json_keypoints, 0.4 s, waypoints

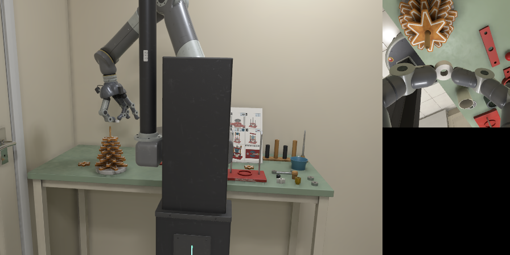R 357 403 235, 7 -12 -99, 87 -48 12, 16, tips 0 -23 158, 30 94 176, 0 16 161, -30 94 177. Base. Camera -1032 -82 491, 98 10 -19, 11 -99 2
{"arm": {"points": [348.3, 417.0, 354.0, 341.4, 411.6, 232.9, 372.6, 394.3, 237.3], "thumb": [0.0, -23.3, 158.0], "index": [30.3, 93.9, 175.9], "middle": [0.0, 15.9, 160.8], "ring": [-30.3, 94.3, 176.6]}, "base": [0.0, 0.0, 0.000]}

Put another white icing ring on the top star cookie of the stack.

{"arm": {"points": [340.6, 442.7, 352.9, 340.5, 433.8, 232.7, 359.3, 424.3, 235.3], "thumb": [0.0, -19.2, 156.3], "index": [30.3, 94.0, 175.8], "middle": [0.0, 7.9, 155.8], "ring": [-30.3, 95.1, 176.0]}}
